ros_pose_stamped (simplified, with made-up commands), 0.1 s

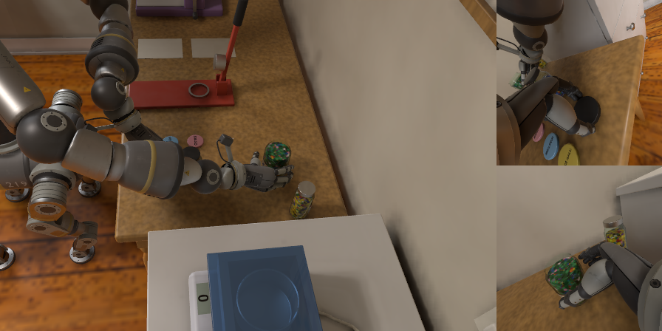R 796 -360 62, 50 74 -46, 83 -56 0, 78, tips 13 -6 104, 18 85 106, 3 85 106, -11 85 103, -23 83 88. L 492 -319 18, 0 0 -100, -77 64 0, 56, tips 13 -7 105, 20 -75 106, 5 -75 105, -8 -33 55, -18 -33 49. Camera 588 -944 835, 15 59 -79, 99 -13 9
right_pose: {position: {x: 0.7958, y: -0.3602, z: 0.0620}, orientation: {x: -0.754, y: -0.399, z: -0.461, w: 0.246}}
right_gripper: {position: 0.0783}
right_thumb: {thumb_x: 0.0128, thumb_y: -0.0062, thumb_z: 0.1044}
right_index: {index_x: 0.0181, index_y: 0.0847, index_z: 0.1055}
right_middle: {middle_x: 0.0032, middle_y: 0.0847, middle_z: 0.1055}
right_ring: {ring_x: -0.0107, ring_y: 0.0853, ring_z: 0.1026}
right_little: {little_x: -0.0228, little_y: 0.0828, little_z: 0.0884}
left_pose: {position: {x: 0.4922, y: -0.3188, z: 0.0180}, orientation: {x: 0.422, y: -0.906, z: 0.000, w: 0.002}}
left_gripper: {position: 0.0556}
left_thumb: {thumb_x: 0.0127, thumb_y: -0.0067, thumb_z: 0.1049}
left_index: {index_x: 0.0198, index_y: -0.0748, index_z: 0.1057}
left_middle: {middle_x: 0.0054, middle_y: -0.0750, middle_z: 0.1053}
left_ring: {ring_x: -0.0084, ring_y: -0.0333, ring_z: 0.0549}
left_little: {little_x: -0.0178, little_y: -0.0328, little_z: 0.0492}

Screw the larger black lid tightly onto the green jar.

right_pose: {position: {x: 0.8054, y: -0.3457, z: 0.0519}, orientation: {x: -0.754, y: -0.399, z: -0.461, w: 0.245}}
right_gripper: {position: 0.0697}
right_thumb: {thumb_x: 0.0128, thumb_y: -0.0010, thumb_z: 0.1045}
right_index: {index_x: 0.0176, index_y: 0.0806, index_z: 0.1056}
right_middle: {middle_x: 0.0032, middle_y: 0.0808, middle_z: 0.1055}
right_ring: {ring_x: -0.0107, ring_y: 0.0813, ring_z: 0.1026}
right_little: {little_x: -0.0228, little_y: 0.0779, little_z: 0.0904}
left_pose: {position: {x: 0.4916, y: -0.3195, z: 0.0126}, orientation: {x: 0.423, y: -0.906, z: -0.002, w: -0.002}}
left_gripper: {position: 0.0533}
left_thumb: {thumb_x: 0.0128, thumb_y: -0.0050, thumb_z: 0.1050}
left_index: {index_x: 0.0198, index_y: -0.0714, index_z: 0.1056}
left_middle: {middle_x: 0.0054, middle_y: -0.0699, middle_z: 0.1053}
left_ring: {ring_x: -0.0084, ring_y: -0.0334, ring_z: 0.0558}
left_little: {little_x: -0.0177, little_y: -0.0328, little_z: 0.0505}
